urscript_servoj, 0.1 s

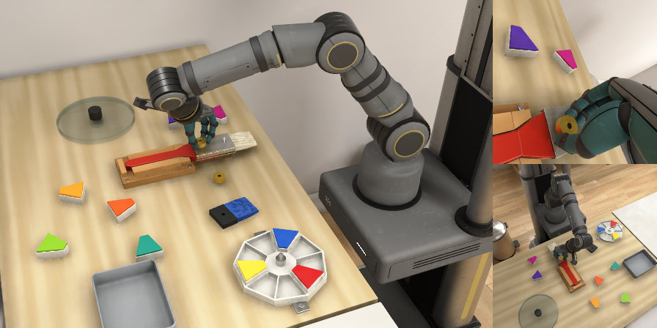R joints 6 28 -5 80 -24 97 134, 436 -151 48, 0 0 -100, -80 -60 0, 19, tips 13 24 104, 18 56 105, 4 55 104. Torso joints 348. Base. Camera 716 878 843, -27 -73 -63, -94 35 0
servoj([0.1002, 0.4947, -0.0958, 1.4011, -0.4220, 1.6951, 2.3436])
rq_move(196)
set_thumb([0.013, 0.024, 0.104])
set_index([0.018, 0.056, 0.105])
set_middle([0.004, 0.055, 0.104])
set_torso([0.348])
set_base([0.000, 0.000, 0.0000])

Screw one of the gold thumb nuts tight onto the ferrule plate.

servoj([0.0890, 0.4434, -0.0819, 1.4766, -0.4798, 1.6212, 2.2566])
rq_move(189)
set_thumb([0.013, 0.023, 0.104])
set_index([0.018, 0.058, 0.105])
set_middle([0.004, 0.056, 0.104])
